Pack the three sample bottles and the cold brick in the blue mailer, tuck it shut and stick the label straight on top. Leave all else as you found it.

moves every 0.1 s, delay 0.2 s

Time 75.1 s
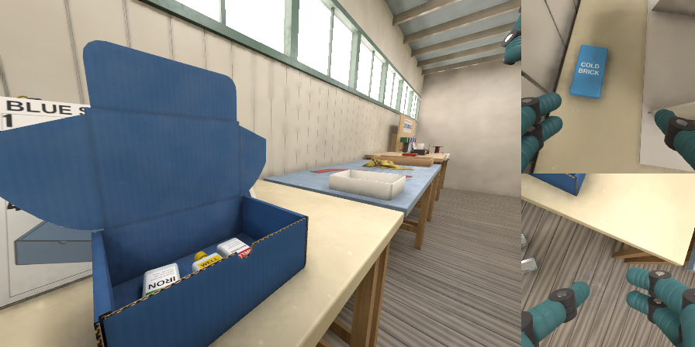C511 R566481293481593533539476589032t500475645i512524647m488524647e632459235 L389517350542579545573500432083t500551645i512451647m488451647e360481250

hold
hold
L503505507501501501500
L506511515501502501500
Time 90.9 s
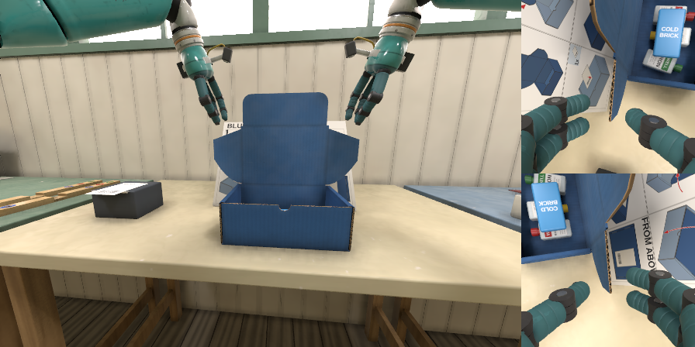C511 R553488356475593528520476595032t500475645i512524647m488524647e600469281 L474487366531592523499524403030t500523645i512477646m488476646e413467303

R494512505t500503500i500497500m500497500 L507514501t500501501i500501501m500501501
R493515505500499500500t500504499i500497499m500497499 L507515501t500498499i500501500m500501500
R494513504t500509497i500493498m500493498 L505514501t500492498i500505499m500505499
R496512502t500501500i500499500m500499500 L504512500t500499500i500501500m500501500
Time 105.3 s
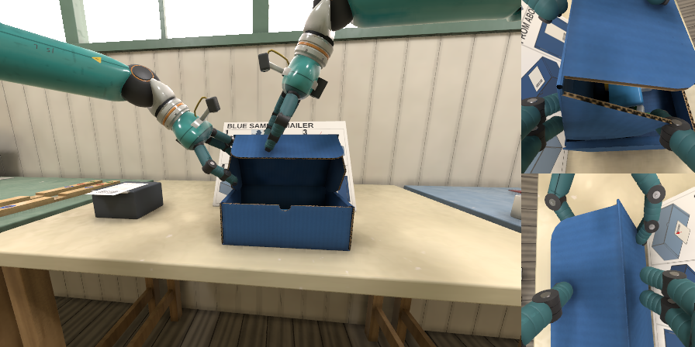C511 R504503341459589522509480598056t500461646i512534647m488535647e589464287 L488516347574567513484535408073t500545645i512456647m488454647e389469290

R502510510t500505500i500497500m500497500
R502508509502501500500t500504500i500499500 Lt500494500
R501503505499501500500
R501498499494500500500t500500501i500503500m500502500
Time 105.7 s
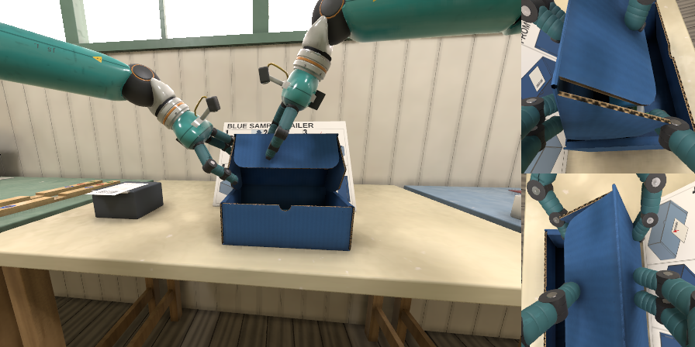C511 R504506344460588524509477597046t500467645i512530646m488530646e589466287 L488516347574567512485534407073t500544645i512455647m488453647e389469290

R500494496491500501500
R500493495491500501500 Lm500508500
R500496496494500500500t500502500m500501501 Lt500497500i500503500m500504500
R500499499497500500500t500503499 Lt500501500i500499500m500499500
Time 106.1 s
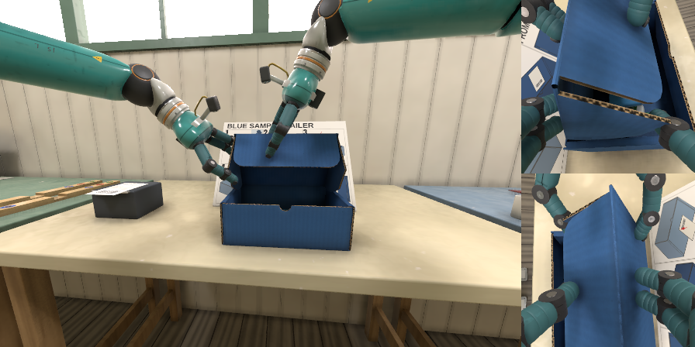C511 R504505343459590514509488599051t500464646i512532646m488533646e586465288 L488516347573567512484534407073t500544645i512455647m488453647e389469290

R500500500m500498500 Lt500502500i500498500m500498500
Rm500497500 Lt500503500i500497500m500497500
Rt500504499 Lt500504500i500496500m500497500
Rm500496499 Lt500511500i500491500m500491500
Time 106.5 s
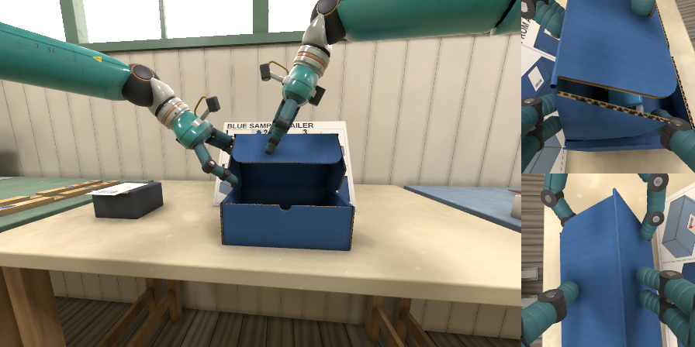C511 R504504342459590512509491599052t500465646i512532646m488535647e585465288 L488516347573567512484534407077t500546645i512453647m488451647e389469290

hold
Rt500504499m500495499 Lm500496500
Lt500503500
Rt500505499m500494499
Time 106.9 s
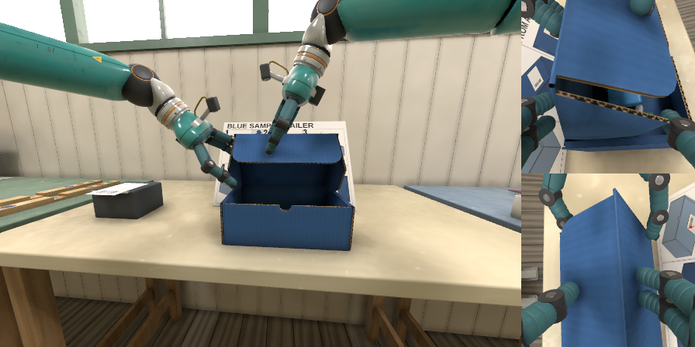C511 R504504342459590512509491599051t500465645i512532646m488534647e585465288 L487516347573567512484534407095t500556645i512445647m488443647e389469290

Rm500494500
hold
Rt500505500m500493500
Rm500493499
Rt500505500
Rm500493499
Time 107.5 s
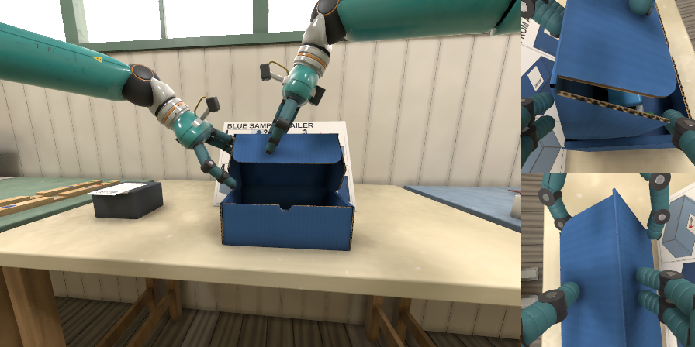C511 R504504342459590512509491599050t500466645i512532646m488534647e585465288 L487516347573567512484534407096t500557645i512444647m488444647e389469290

hold
hold
Rm500492498 L493496499
L484491498t500498500i500501500m500501500
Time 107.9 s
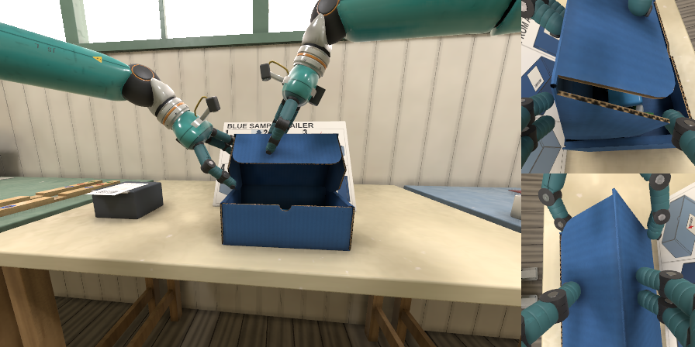C511 R504504342459590512509491599049t500467646i512532646m488534647e585465288 L487516347573567512484534407096t500557645i512444647m488444647e389469290

L475489497501498502500t500496500i500502500
Ri500499500m500494499 L470490496503497504500t500498500i500501500
R499504496505500499500t500502499m500495499 L469491496504496506500t500497500i500504500m500504500
R499509492511500499500t500502500m500497500e516498493 L470494497505495506500i500502500m500502500
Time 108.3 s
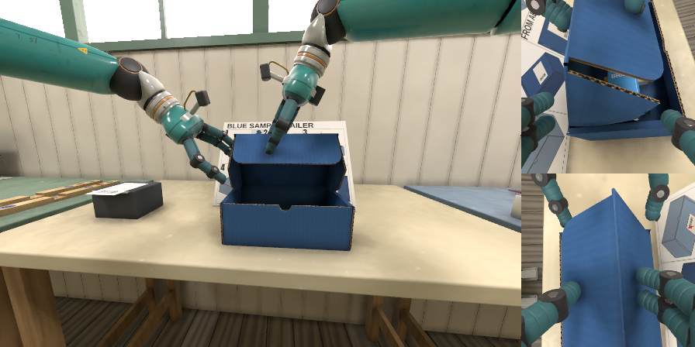C511 R504504342459590512509491599049t500467646i512532646m488533647e585465288 L479512346572568514485535408093t500555645i512445647m488444647e383466285

R499512489515500499500e520499491 L471497498505495506500t500501500i500501500m500501500
R499514488517501498500m500498500 L471499498505495507500t500497500i500505500m500505500
R499515490517501498500t500505499i500497500m500496499 L472500498505495507500
R499514492517500498500t500506499i500496500m500495499 L472501498505495506500t500495500i500505500m500506500
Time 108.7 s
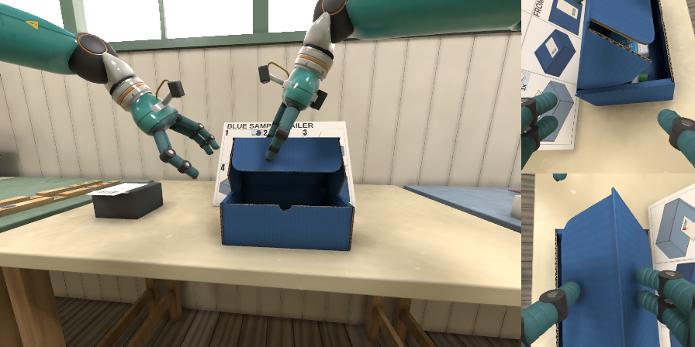C511 R504508339460588527509474596049t500467646i512532646m488533647e593465285 L466510346564573525488541410090t500554645i512447647m488447647e376461277

R499515493517500498500t500506499 L471502498505495506500i500505500m500505500
R499516493518500499500i500497499m500494499 L471503498505495507500t500496500i500505500m500505500
R500517493517500499500t500504499i500497499m500494499 L472503498505495507500t500492500i500505500m500505500
R500519493516500498500i500497500 L472503498505495506500t500491500i500505500m500505500
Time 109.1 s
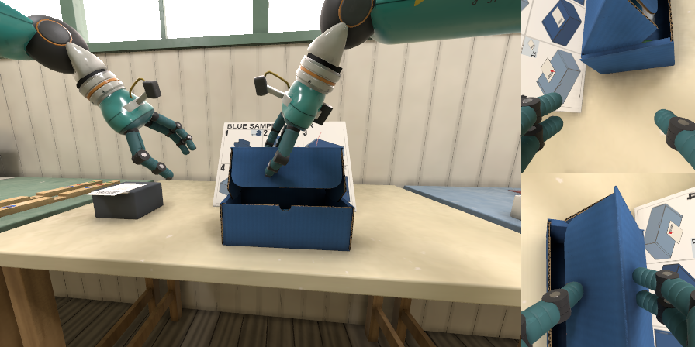C511 R503514335463579549508450586043t500470645i512529646m488532646e597468283 L453511345554576536491547412079t500549645i512453647m488453647e371458268

R499517493509501499500t500501500i500499500m500498500 L471504499505495506500t500492500i500505500m500505500
R499513493500501500500t500499500i500501500m500501500 L472505498505495507500t500498500i500505500m500505500
R500508495491500501500i500501500 L472505498505495507500t500496500i500505500m500505500
R500505497485500501500 L472505498505495506500t500495500i500505500m500505500
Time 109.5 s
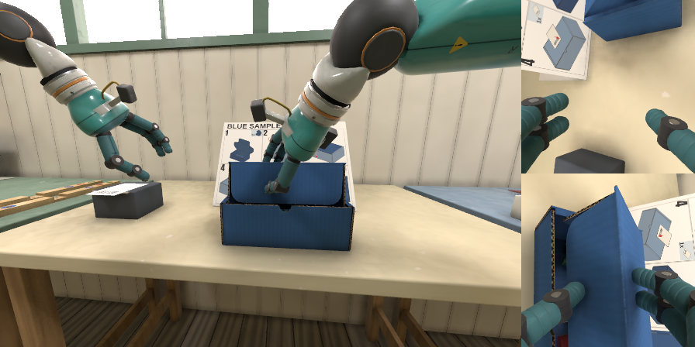C511 R503520332463570562507436576044t500470645i512529646m488532646e598474282 L441512345544577546493554416065t500541645i512459647m488458647e367455260

R500502498483500501500t500501500m500498500 L472506498505495506500i500505500m500505500
R499503497482500502500i500501500m500499500 L473507497505495507500t500495500i500505500m500505500
R499504497482500502500i500501500m500498500 L473507498505495507500t500495500i500505500m500505500
R499506497482500501500m500500501 L472507498505495506500t500495500i500505500m500505500
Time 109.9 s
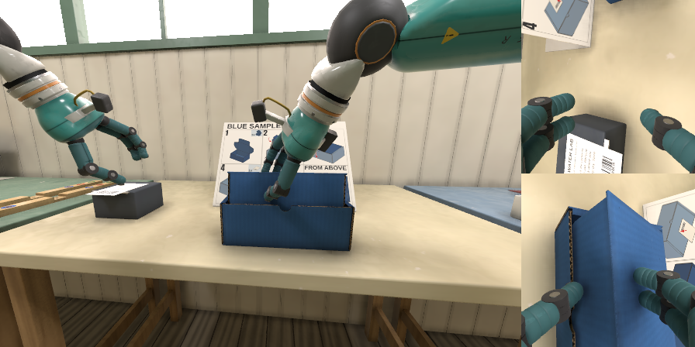C511 R503522330462580546508453588047t500469645i512530646m488535646e598471283 L428515344533577555494560420055t500536645i512464647m488464647e364453253

R500509497482500501500t500503500i500498500m500497500 L472507498505495506500t500495500i500505500m500505500
R500511498482500502500t500505499i500496500m500494500 L473507499505495507500t500495500i500505500m500505500
R500511499483500502500t500506499i500495499 L473507499505495507500t500495500i500505500m500505500
R500511500485500502500t500505499i500495499m500492499 L473507499505495506500t500495500i500505500m500505500
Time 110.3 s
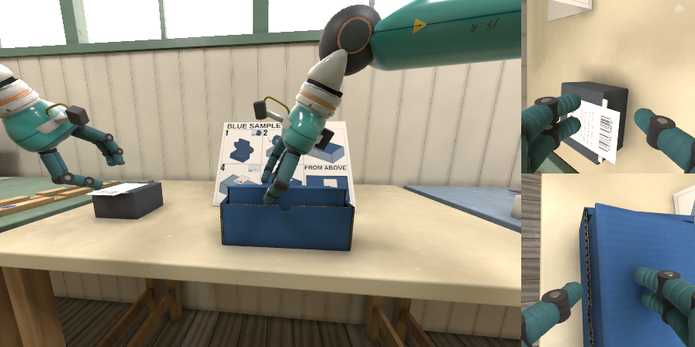C511 R503524328460588525509477597047t500470645i512530646m488538647e595472284 L416518344521575563494565424044t500531645i512470647m488469647e363452247

R499508500490500501500t500496501i500502501m500494500e494503503 L474507499504496506500t500496500i500505500m500505500
R500504500t500496501i500502501m500498500 L478507500504497505500i500502500m500502500
R502500500m500495501 L486505500503497503500t500499500i500501500m500501500
R505492503499500501500t500500501i500499500 Lt500498500i500502500m500502500
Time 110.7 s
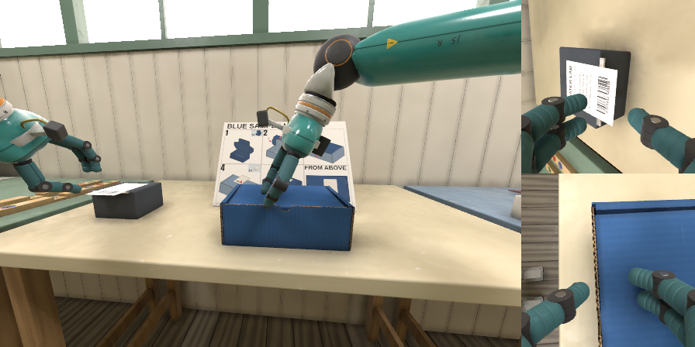C511 R502527328458590510510494599040t500473645i512527646m488534646e593473285 L404521344510572569492570429033t500525645i512475647m488475647e363451244

R509486507499501502500t500502500i500498500m500495500 Lt500499500i500501500m500501500
R511484509499502503500t500504500i500496500m500495500 Lt500498499i500502499m500502499
R513486510500502504500t500504500i500496500m500495500 L500499500t500501500i500501500m500501500
R514488512500502504500t500505500i500495500m500495500 Lt500501500
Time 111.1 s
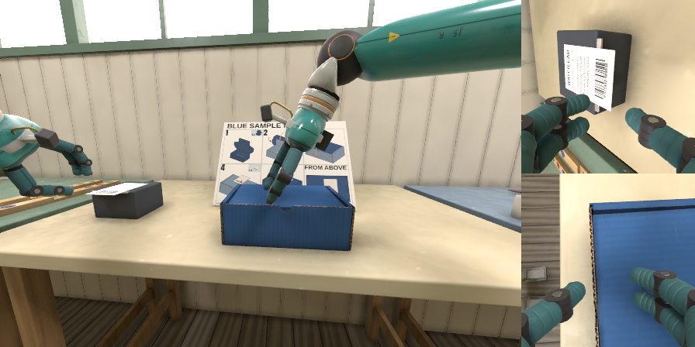C511 R505523329457590509511495599040t500472646i512527646m488530647e595472284 L402522344508570571492571430030t500524645i512476647m488476647e362450243

R514490513500502504500t500504500i500496500m500495500
R514492512500502504500t500505500i500495500m500495500
R515494512500502503500t500504500i500496500m500495500
R516494513500502503500t500505500i500495500m500495500
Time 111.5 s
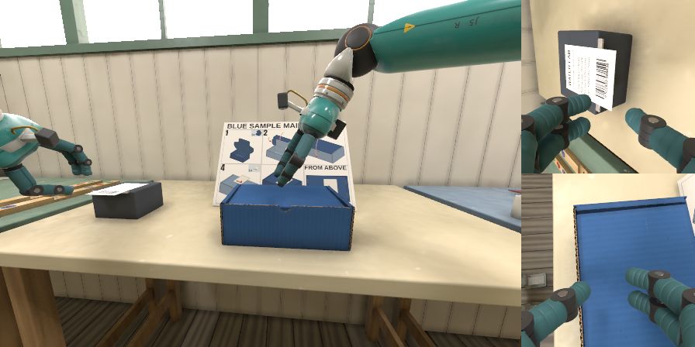C511 R511518335452587510514496599029t500477645i512522646m488524647e599472282 L402521344508570571493571430030t500524645i512477647m488477647e362450243

R516496514499502504500t500504500i500495500m500495500
R516499514499503504500t500505500i500495500m500495500
R516500514500503504500t500504500i500495500m500495500
R516500514500502503500t500505500i500495500m500495500
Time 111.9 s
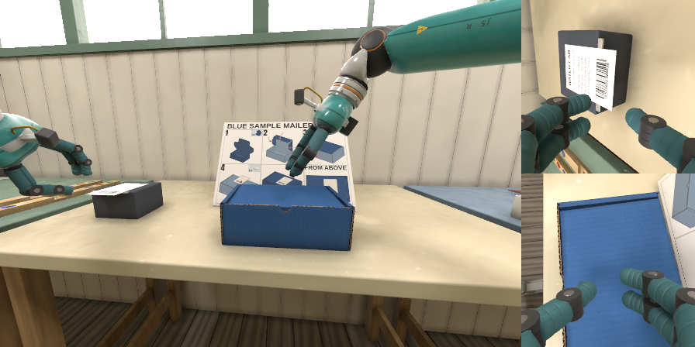C511 R517516340447584511517498598018t500482645i512517646m488518647e601473280 L402521344508570571492571430030t500524645i512477647m488477647e362450243

R516500513500502503500t500504500i500496500m500495500
R516500513500502504500t500505500i500495500m500495500
R516500513500502504500t500505500i500495500m500495500
R515501511500502503500t500505500i500495500m500495500
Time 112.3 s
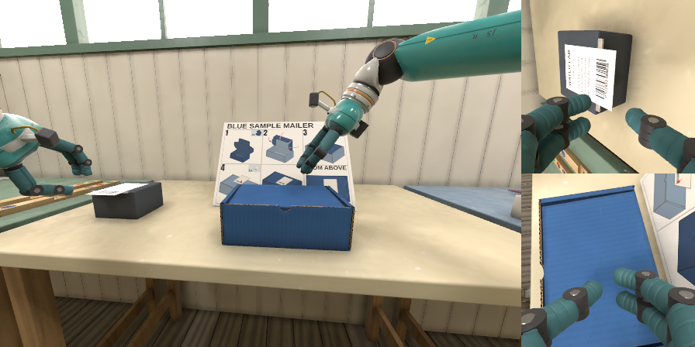C511 R524516346443581513521499598008t500487645i512512647m488513647e603475279 L402521344508570571492571430030t500524645i512477647m488477647e363450243

R510500507t500505500i500495500m500495500
R504500503i500496500m500495500
Rt500502499i500498499m500498499
Rt500506498i500495498m500495498
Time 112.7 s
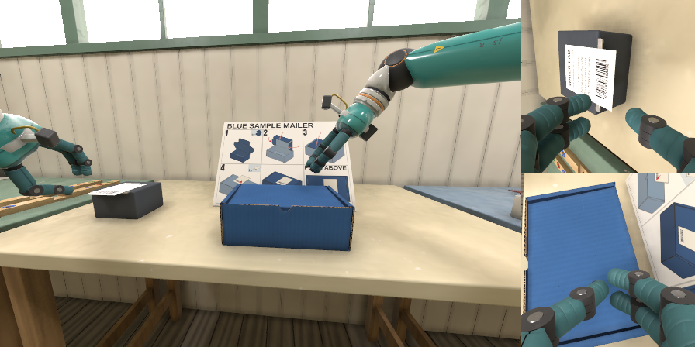C511 R530515350440579514523500597000t500493645i512506647m488508647e604476278 L402521344508571570492571430030t500524645i512477647m488477647e362450243

Rt500509496i500493497m500493497
L501504503
Rt500503499i500497499m500498499 L501510507500501500500
Rt500501500i500498500m500499500 L502515510
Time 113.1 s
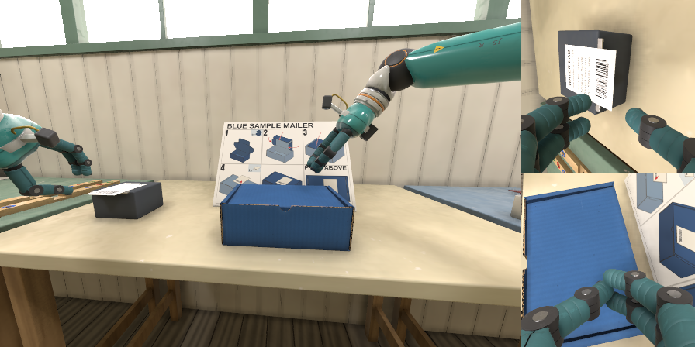C511 R529516350441579514523500597000t500496645i512504646m488504646e604476278 L402522345508570571492571430030t500524645i512477647m488477647e362451244

L503518513500501500500t500499500m500501500
L503515514t500498499i500502499m500503499
Ri500498499 L502510514t500500501i500501500m500501500
L502505513t500499500i500502500m500502500
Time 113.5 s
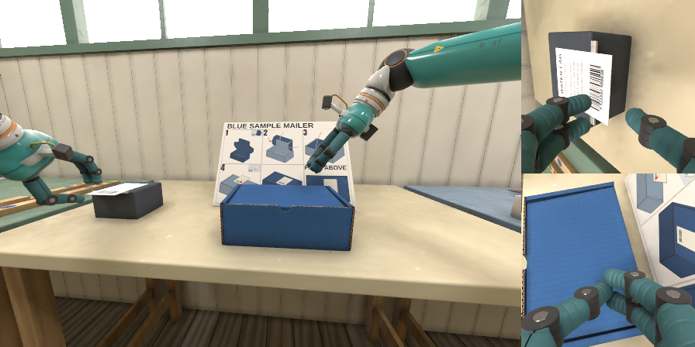C511 R529516350441579514523500597000t500495645i512504647m488505646e604476278 L403529350509571570491571430029t500524645i512477646m488478647e363455250

L502502512t500495499i500504499m500504499
L501500508t500499500i500500501m500501500
hold
Li500499501
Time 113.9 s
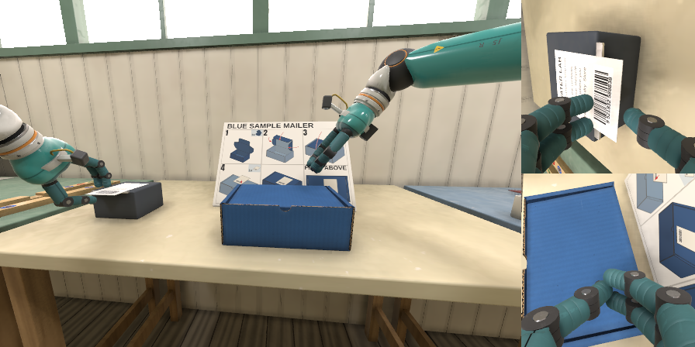C511 R529516350441579514523500597000t500495645i512504647m488505646e604476278 L404530355509571570492571430023t500521645i512480646m488481646e364458255

Lt500496501i500505500m500504501
L500500500i500506499m500504500
Lt500495500i500506500m500505500
Lt500494500i500506500m500506500
Lt500494500i500505500m500505500
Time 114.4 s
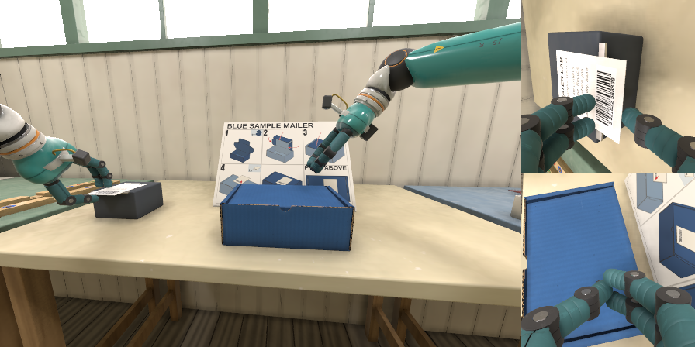C511 R529516350441579514523500597000t500495645i512504647m488505646e604476278 L404530355509571570492571430019t500519646i512483647m488483647e364458255

Lt500494500i500506500m500505500
Lt500494500i500506500m500506500
Lt500494500i500505500m500505500
Lt500494500i500506500m500505500
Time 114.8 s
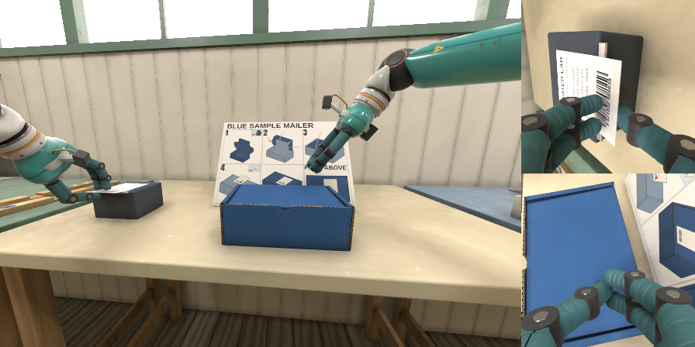C511 R529516350441579514523500597000t500495645i512504647m488505646e604476278 L404530355509571570492571430007t500512646i512489647m488488647e364458255

Lt500497499i500503499m500502499
Lt500488493i500511494m500510495
Lt500479487i500518490m500517491
Lt500475484i500522488m500521489
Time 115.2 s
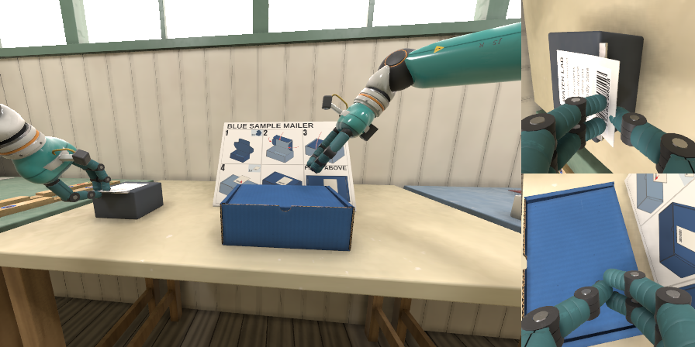C511 R529516350441579514523500597000t500495645i512504647m488505646e604476278 L404530355509570570492571430001t500509646i512491648m488491647e364458255

Lt500477486
Li500522489
Lt500479487
hold
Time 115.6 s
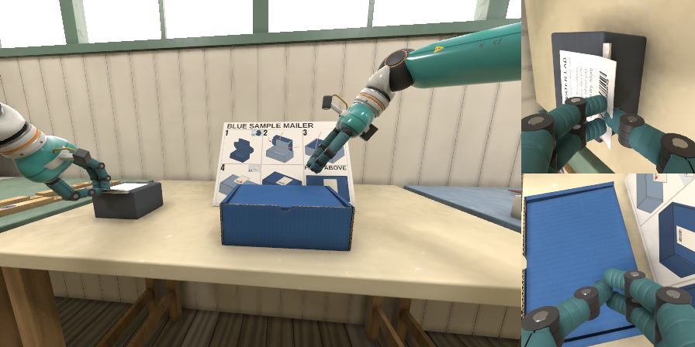C511 R529516350441579514523500597000t500495645i512504647m488505646e604476278 L404529355509570571492572431000t500505644i512492646m488492646e364458255

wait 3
L499496495t500485492i500516493m500515494
L499488493t500495498i500505498m500504498
L499482491t500502500i500498500m500498500
L500477493
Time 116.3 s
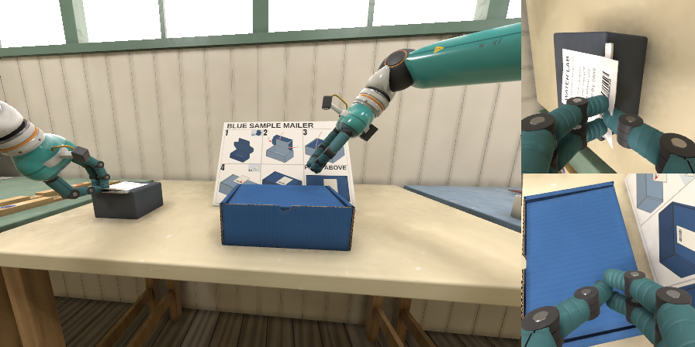C511 R529516350441579514523500597000t500495645i512504647m488505646e604476278 L404527354509570571492571430000t500504643i512494646m488494646e364456253

L500469495
L501462496
L507459496
L516462496500500499500
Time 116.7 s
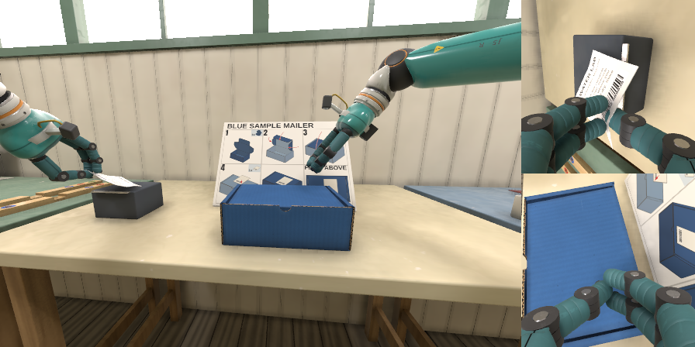C511 R529516350441579514523500597000t500495645i512504647m488505646e604476278 L404514351509570570491571430000t500506644i512491646m488491646e363452247

L531475497500499498500
L544488498499498498500
L550496499499497498500t500500501
L551498498500497497500
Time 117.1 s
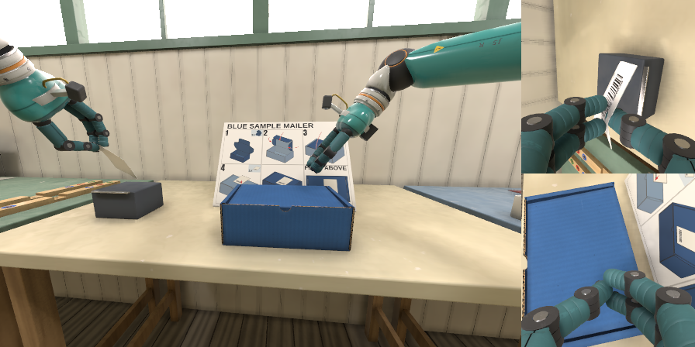C511 R529516350441579514523500597000t500495645i512504647m488505646e604476278 L416503349509571570494571429000t500506644i512491646m488491646e364452250

L552499498500497497500e513509537
R500500500500500501500 L552498498500498497500m500501500
L552498498500498497500
L551499498500497497500
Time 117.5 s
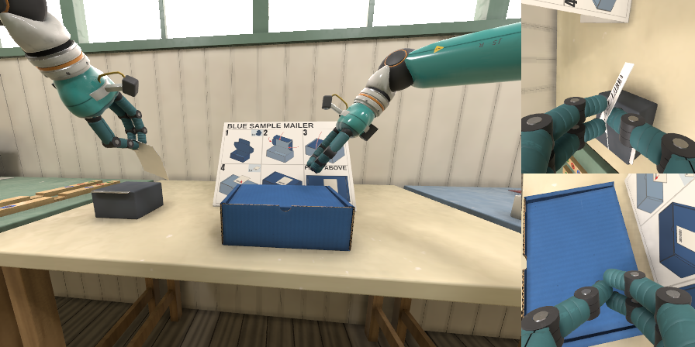C511 R529515350440579514523500597000t500495645i512504647m488505646e604476278 L439502348509571570500570429000t500507645i512491646m488491646e370456267

L551499498499497497500
L551499498499497497500t500500499
L551499498500497497500e539505538
L552499498500497497500
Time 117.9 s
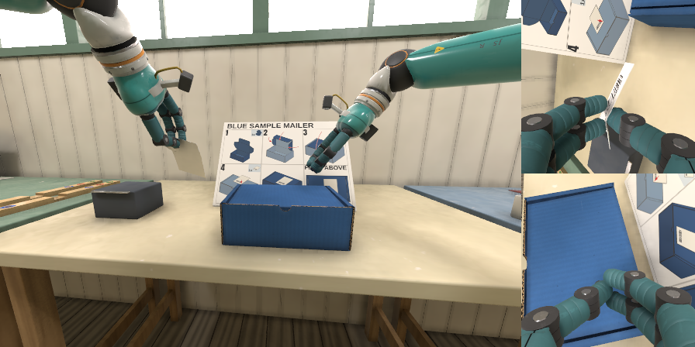C511 R529516350440579514523500597000t500495645i512504647m488505646e604476278 L461501346509571570506569428000t500507644i512491646m488492646e383461285

L552498497500498497500
L551499497500498497500
L551499497500497497500
L551499497500497497500
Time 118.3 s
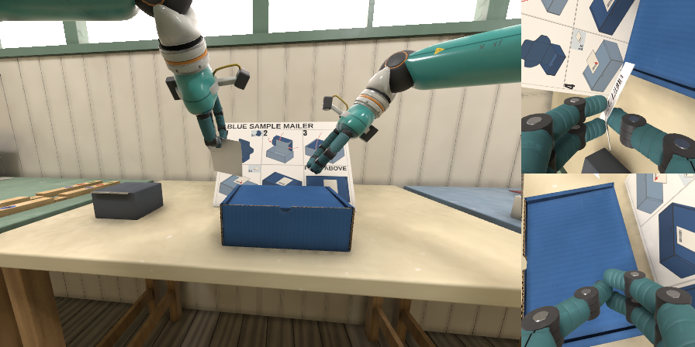C511 R530516350440579514523500597000t500495645i512504647m488505646e604477278 L483501345510571570512569428000t500507644i512491646m488492646e403463298

L548499498500498497500
L542499498500498498500
L532499498500499499500
L522499498500500499500
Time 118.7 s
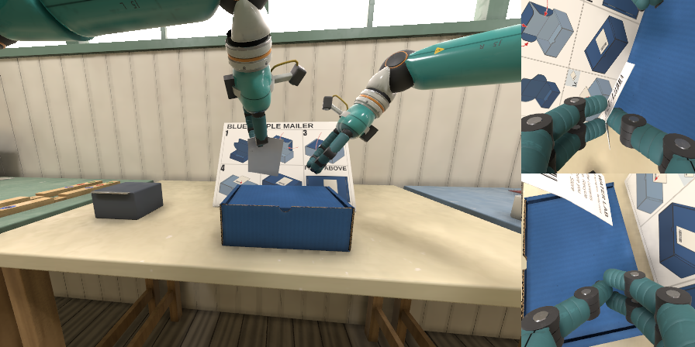C511 R529516350440579514523500597000t500495645i512504647m488505646e604477278 L504500343509571570517568429000t500507644i512491646m488492646e424464306

L511500499
L503500500
hold
hold
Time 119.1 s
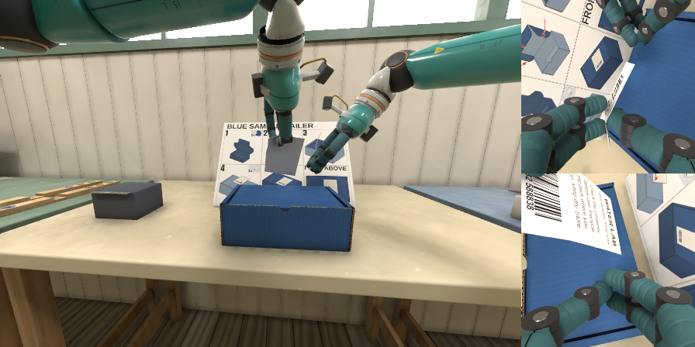C511 R529516350440579514523500597000t500495645i512504647m488505646e604477278 L510500343510571570518568429000t500507644i512491646m488492646e430464306

hold
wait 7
Lt500499501
hold
hold
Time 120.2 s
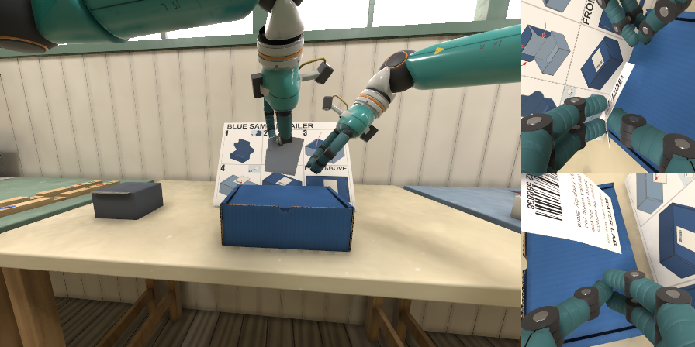C511 R529516350440579514523500597000t500495645i512504647m488505646e604477278 L510500343510571570518568429000t500507644i512491646m488492646e429464306

hold
hold
Lt500500499
hold
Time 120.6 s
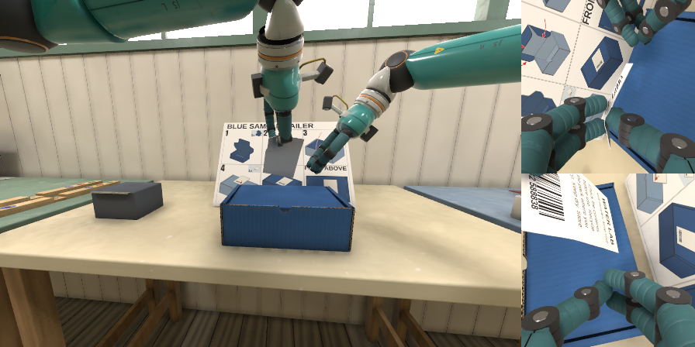C511 R529516350440579514523500597000t500495645i512504647m488505646e604477278 L510500343510571570518568429000t500506645i512491646m488492646e429464306

Lt500501499
hold
hold
hold
